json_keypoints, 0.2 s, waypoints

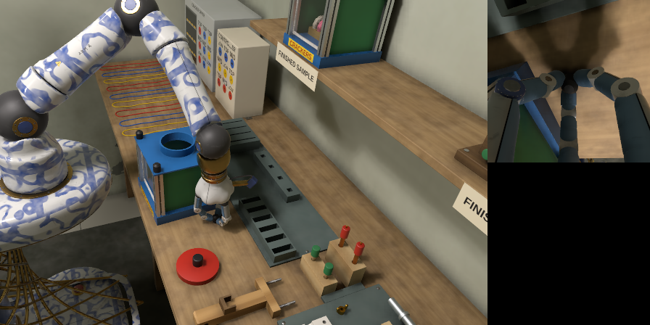R 452 -187 12, 10 10 -99, -70 -70 -14, 11, tips 0 -13 146, 13 7 146, -11 6 146. Base. Camera 168 -888 737, 36 72 -59, 91 -40 7
{"arm": {"points": [440.9, -198.8, 130.7, 463.4, -175.9, 14.1, 441.6, -197.9, 9.7], "thumb": [0.0, -13.2, 145.6], "index": [13.0, 7.1, 145.8], "middle": [-11.3, 6.4, 146.0]}, "base": [0.0, 0.0, 0.000]}

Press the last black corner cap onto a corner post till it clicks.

{"arm": {"points": [440.3, -199.7, 136.1, 459.0, -180.5, 18.7, 444.7, -195.0, 15.8], "thumb": [0.0, 1.8, 137.4], "index": [-7.4, -4.4, 132.6], "middle": [9.1, -5.1, 132.6]}, "base": [0.1, -0.1, 0.000]}
